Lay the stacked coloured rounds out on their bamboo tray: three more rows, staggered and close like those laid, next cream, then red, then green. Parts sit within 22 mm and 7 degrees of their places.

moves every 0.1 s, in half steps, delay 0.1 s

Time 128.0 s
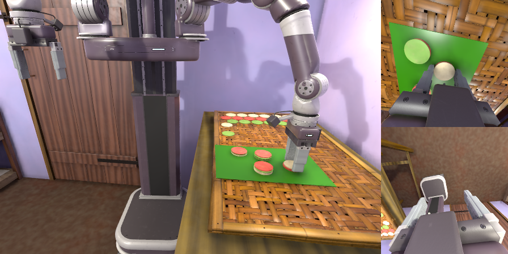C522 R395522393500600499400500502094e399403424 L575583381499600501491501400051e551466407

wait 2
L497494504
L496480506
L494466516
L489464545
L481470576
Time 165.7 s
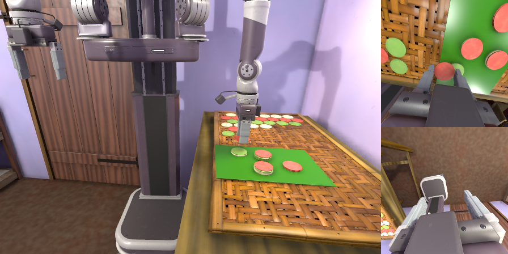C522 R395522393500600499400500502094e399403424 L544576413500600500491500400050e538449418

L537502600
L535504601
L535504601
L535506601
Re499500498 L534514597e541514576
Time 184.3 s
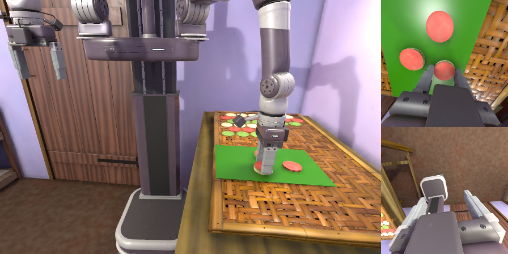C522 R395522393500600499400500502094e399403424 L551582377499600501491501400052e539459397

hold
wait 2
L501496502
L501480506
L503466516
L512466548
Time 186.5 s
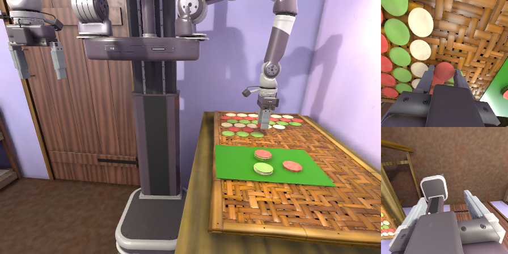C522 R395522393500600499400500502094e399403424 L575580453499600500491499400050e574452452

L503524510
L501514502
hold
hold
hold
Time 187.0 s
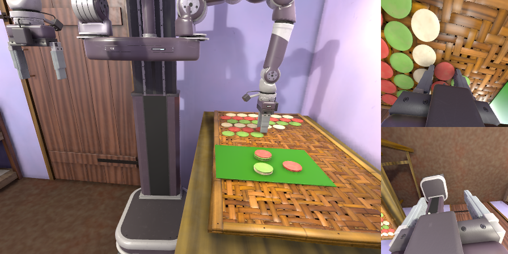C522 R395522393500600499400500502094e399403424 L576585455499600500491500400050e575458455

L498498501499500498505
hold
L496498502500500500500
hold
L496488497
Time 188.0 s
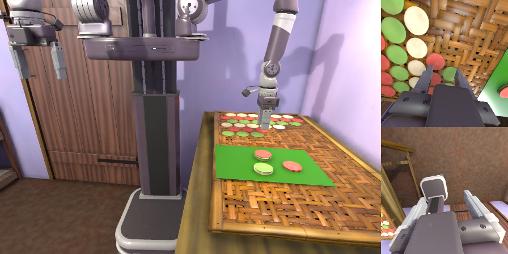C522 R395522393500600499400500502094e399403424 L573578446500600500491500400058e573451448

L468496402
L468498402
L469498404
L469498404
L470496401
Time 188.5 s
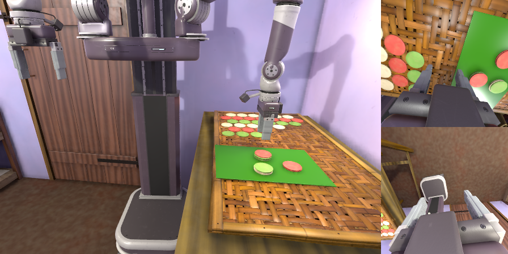C522 R395522393500600499400500502094e399403424 L564577419500600501491501400059e562450423

L470496401
L471498403
L472496400
L470496401
L470500406
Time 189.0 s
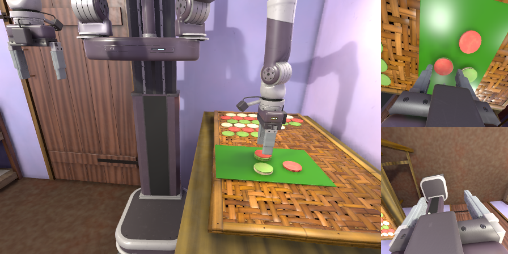C522 R395522393500600499400500502094e399403424 L556577392500600501491501400059e548451406

L475506421
L483510446
L491512471
L496510491
L499506498
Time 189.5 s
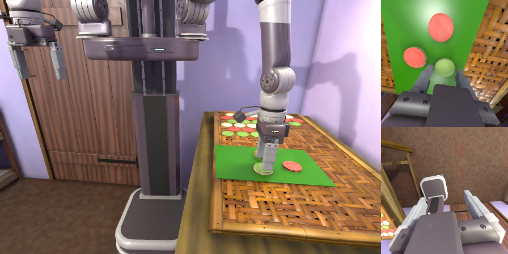C522 R395522393500600499400500502094e399403424 L551579377500600501491501400059e539456397

hold
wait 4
L499498503
hold
hold
L499506503
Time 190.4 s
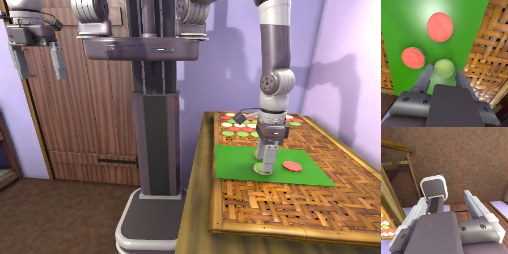C522 R395522393500600499400500502094e399403424 L551580376500600501491501400059e539457397

L500514500
L500512500
L498506501
hold
L499498503
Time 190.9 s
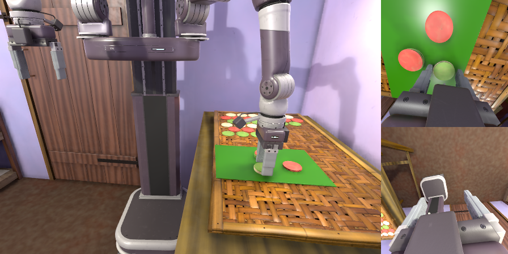C522 R395522393500600499400500502094e399403424 L551583376500600501491501400059e539460397

L499498503500500500495
hold
hold
L500496500500500500496
hold
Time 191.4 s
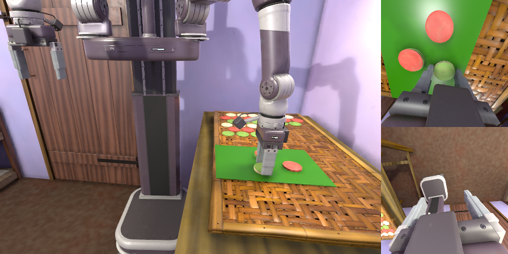C522 R395522393500600499400500502094e399403424 L551583376500600501491501400052e539460397

L499498503
hold
hold
hold
L499494503
L501480506
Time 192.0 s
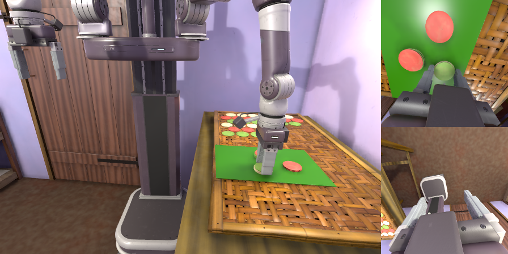C522 R395522393500600499400500502094e399403424 L551583376500600501491501400050e539460397

L506464517
L520464546
L532474576
L540488592
L543498599
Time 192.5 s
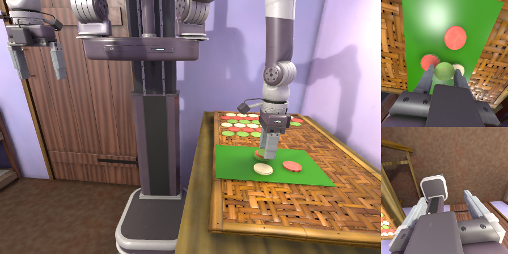C522 R395522393500600499400500502094e399403424 L557576388500600500491500400050e544452402

L546502600
L545502598
L542502597
L543500599
L545500598
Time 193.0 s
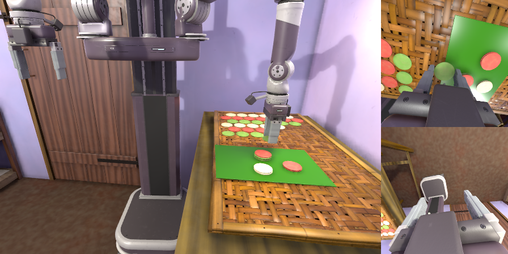C522 R395522393500600499400500502094e399403424 L569577415500600500491500400050e560450419

L547502597
L545510594
L544518586
L530526559
L518530529
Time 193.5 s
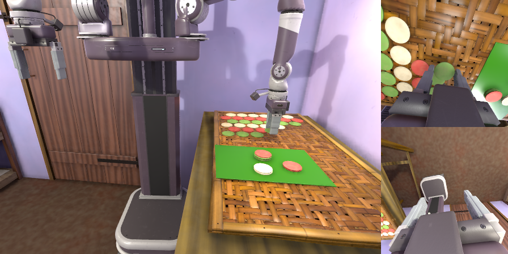C522 R395522393500600499400500502094e399403424 L580580440499600500491500400050e572453441

L511522510
L505512502
hold
hold
hold
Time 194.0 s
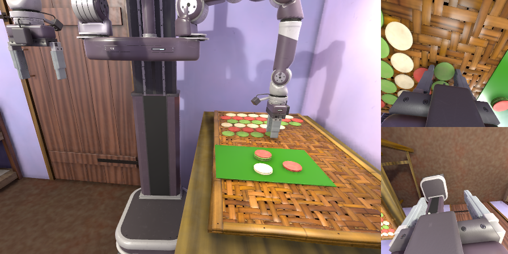C522 R395522393500600499400500502094e399403424 L581585442499600500491500400050e573458444

L498498501500500500505
L498496501
L496482497
Re501500502 L492466488e503466488
Re502500504 L478464459e493464461
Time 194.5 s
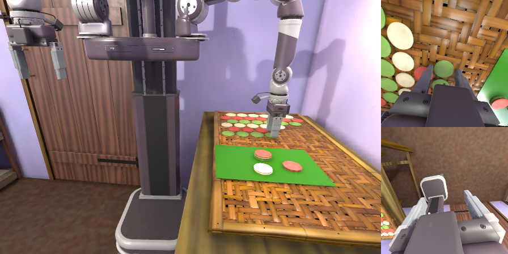C522 R395522393500600499400500502094e399403424 L581582441499600500491500400055e573457444

Re502500504 L464470431500500500504e478472435
L457482416
L452494410
L451498408
L452498410
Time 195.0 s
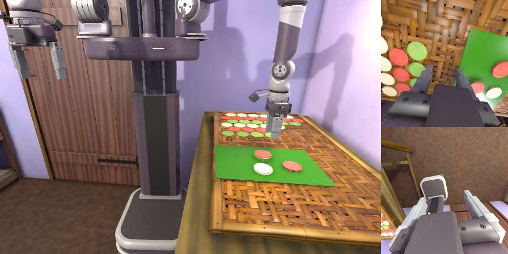C522 R395522393500600499400500502094e399403424 L572577420499600501491501400059e566450427

L452500410
L451498408
L452498405
L453498407
L456500408
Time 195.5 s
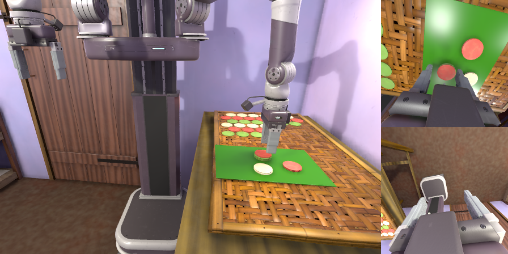C522 R395522393500600499400500502094e399403424 L560577394500600501491501400059e551451408

L459502415
L469508435
L479512461
L490512483
L496508495
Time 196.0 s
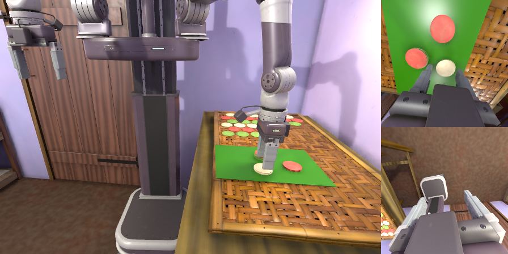C522 R395522393500600499400500502094e399403424 L551579377500600501491501400059e540456398

hold
L498500501
hold
hold
L499510503
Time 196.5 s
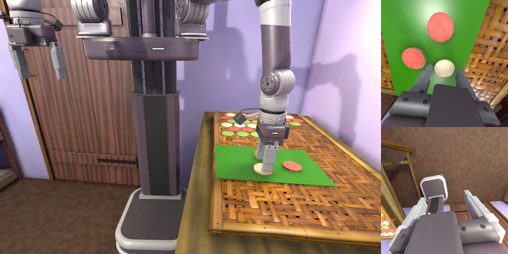C522 R395522393500600499400500502094e399403424 L551580377500600501491501400059e539457397

L499520503
L499514503
L498504501
L498500501
hold
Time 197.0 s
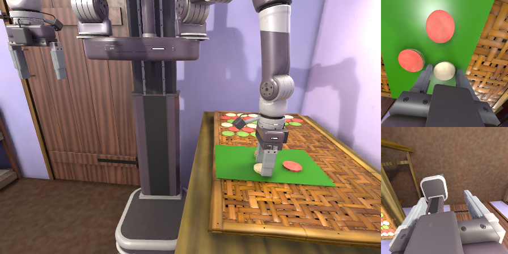C522 R395522393500600499400500502094e399403424 L551584377499600501491501400059e540460397

hold
L499498503500500500495
hold
hold
hold
L498498501500500500496
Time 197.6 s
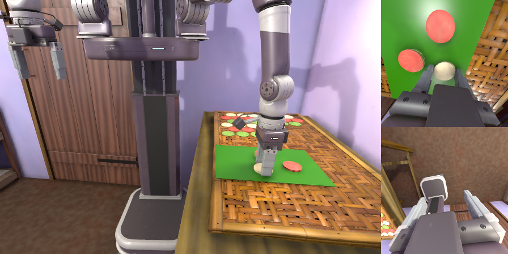C522 R395522393500600499400500502094e399403424 L551584377499600501491501400054e540460397

hold
hold
hold
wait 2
L502488504
L504470509
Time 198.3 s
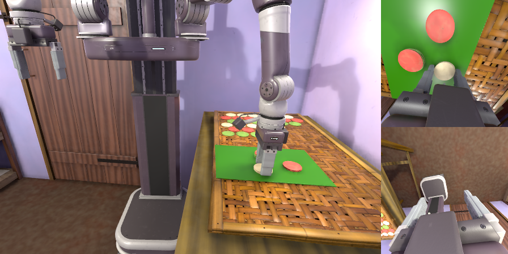C522 R395522393500600499400500502094e399403424 L551584377499600501491501400050e540461397

L518462529
L538468555
L551480578
L560490587
L560496589
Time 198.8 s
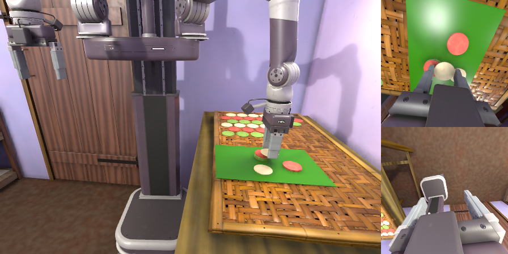C522 R395522393500600499400500502094e399403424 L560576390499600500491500400050e547452404

L559500589
L560500589
L561500590
L561500590
L560500589
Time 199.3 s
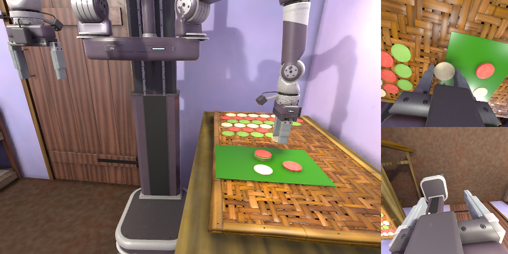C522 R395522393500600499400500502094e399403424 L577577414499600500491500400050e563451421

L560500589
L560500589
L561498590
L560498591
L560500591
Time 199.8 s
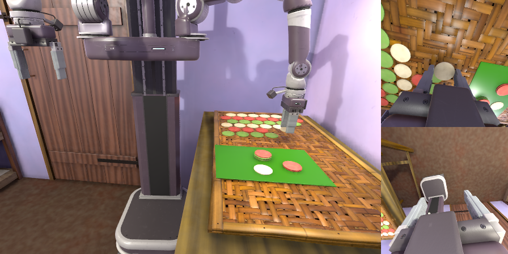C522 R395522393500600499400500502094e399403424 L594577438499600500491500400050e573453442

L560500589
L560504587
L559512585501500497500
L546522569
L526530541
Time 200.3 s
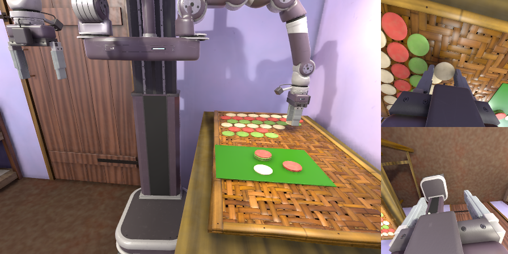C522 R395522393500600499400500502094e399403424 L611579461499600499491499400050e578459461

L511528519
L504518505
L500508500
hold
hold
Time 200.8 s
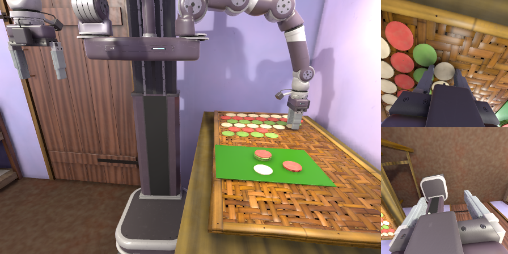C522 R395522393500600499400500502094e399403424 L613585464499600500491500400050e578467465

hold
hold
hold
L497498499
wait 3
L500498500500500500505
L499496498
L496480495
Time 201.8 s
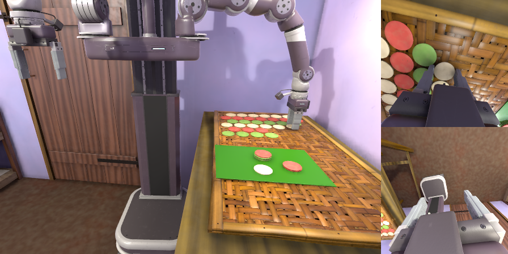C522 R395522393500600499400500502094e399403424 L613585464500600500491500400052e578467464

L488464488
L471464463
L454470436498500501504
L442482421
L439494416
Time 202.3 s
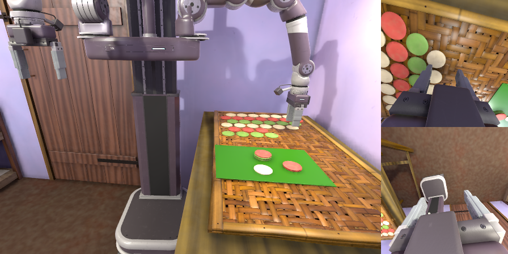C522 R395522393500600499400500502094e399403424 L607578456500600500491500400059e577457459

L439498414
L439498414
L439498414
L437498415
L439498414
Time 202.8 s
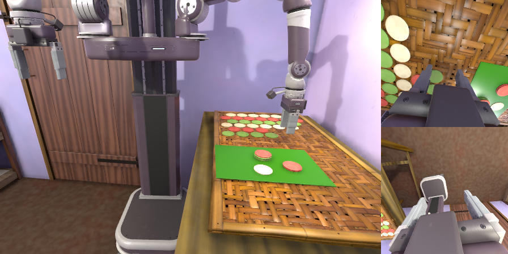C522 R395522393500600499400500502094e399403424 L591577433500600500491500400059e572453439

L439500414
L439498414
L437498415
L439498414
L439498414
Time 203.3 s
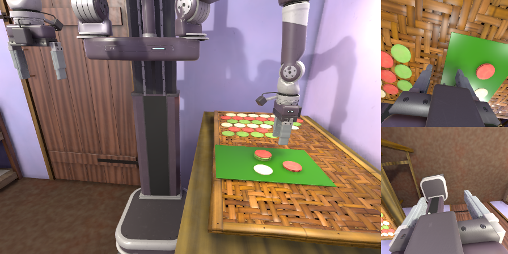C522 R395522393500600499400500502094e399403424 L574577409500600500491500400059e561452419

L437498415
L437498415
L439500416
L444502420
L458508440
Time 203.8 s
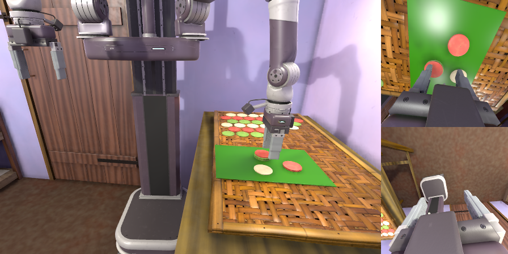C522 R395522393500600499400500502094e399403424 L558577386500600501491501400059e545453403

L473512462
L487512482
L496508495
L498504501
L498500501500500500500
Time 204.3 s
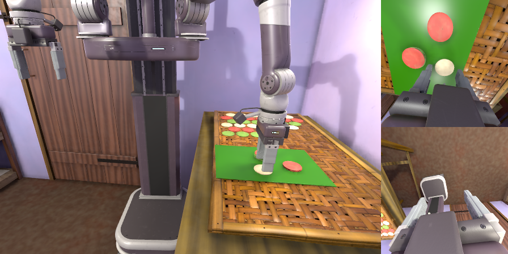C522 R395522393500600499400500502094e399403424 L551580376500600500491500400059e539457398

hold
hold
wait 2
L499498503
L500498504
hold
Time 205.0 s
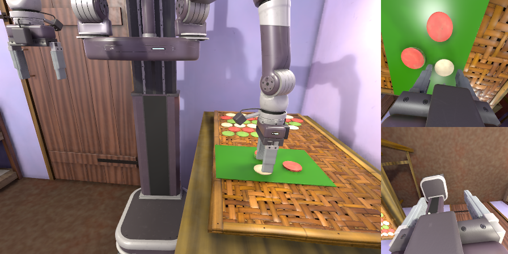C522 R395522393500600499400500502094e399403424 L551580376500600501491500400059e539457398

hold
hold
L498508501
L499516503
L499516503
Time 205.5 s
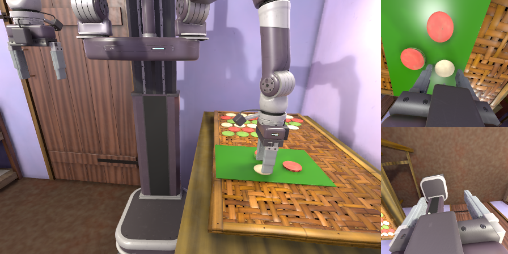C522 R395522393500600499400500502094e399403424 L551582377500600501491501400059e539458398

L501510502
L501506502
L499504503
hold
L498498501
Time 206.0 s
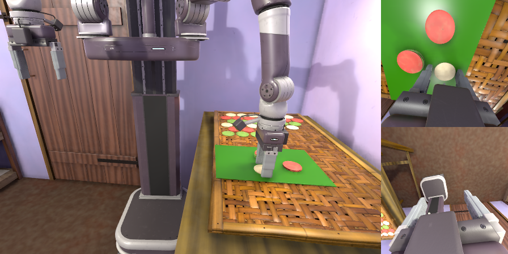C522 R395522393500600499400500502094e399403424 L551585377500600501491501400059e539462397

L498498501500500500495
hold
hold
L498498501500500500496
hold
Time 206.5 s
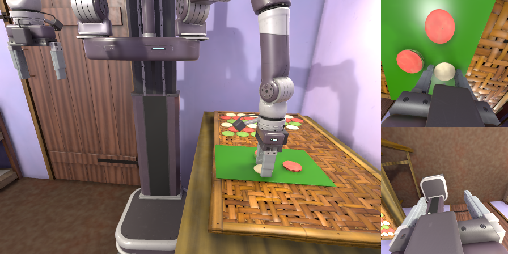C522 R395522393500600499400500502094e399403424 L551585377499600501491501400052e539462397

hold
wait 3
L502494504
L503478507
L512462516
L534462543
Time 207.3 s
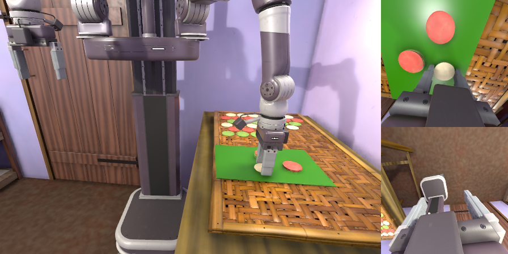C522 R395522393500600499400500502094e399403424 L552583377499600501491501400051e540460398

L557474568
L569486582500500500500
L573496587
L575498586
L573500587
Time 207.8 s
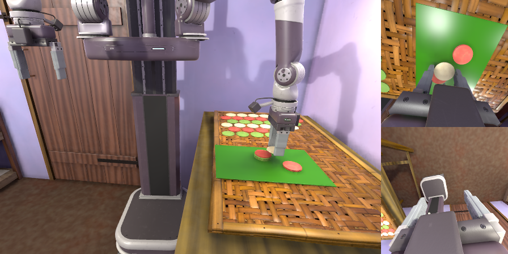C522 R395522393500600499400500502094e399403424 L567577394499600500491500400051e553453410

L574500589
L572498590
L573498587
L573498587
L573498587
